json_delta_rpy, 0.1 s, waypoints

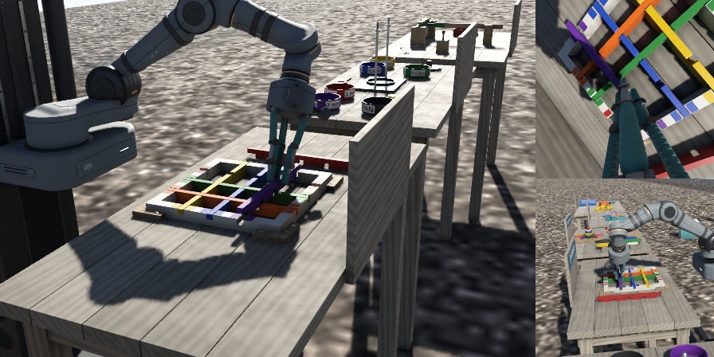R 570 89 43, 1 -49 -87, -100 -1 0, 20. Base. Camera 1056 -982 492, -40 84 -36, 91 42 -2

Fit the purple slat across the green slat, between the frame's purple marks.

{"arm": {"position": {"x": 0.1, "y": 1.3, "z": -9.2}, "rotation": {"roll": 0.1, "pitch": 0.0, "yaw": 0.2}, "grip": 0.00}, "base": {"forward": 0.0, "left": 0.4, "turn_left": 0.0}}
